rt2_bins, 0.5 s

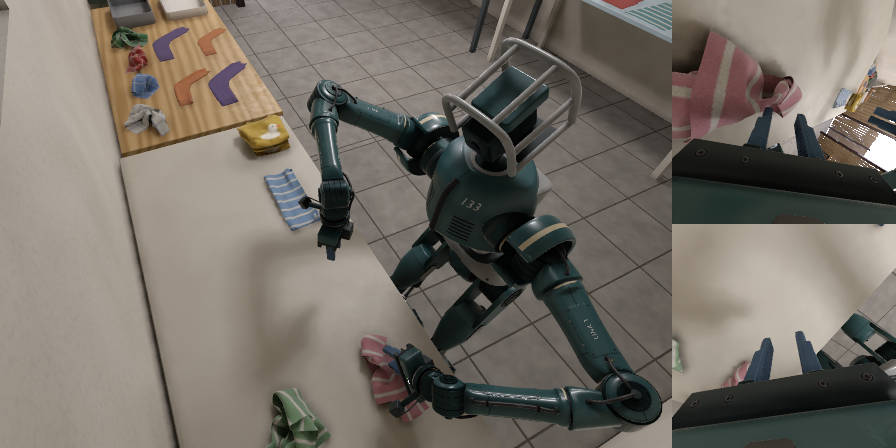R 417 -64 1031, 0 0 -100, -71 -70 0, 32. L 401 221 935, 8 -73 -67, 7 -67 74, 32. Base. Camera 693 488 1879, -29 -57 -77, -90 44 1

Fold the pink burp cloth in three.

0 128 128 128 128 128 128 180 126 118 117 122 128 134 182 128 128 128
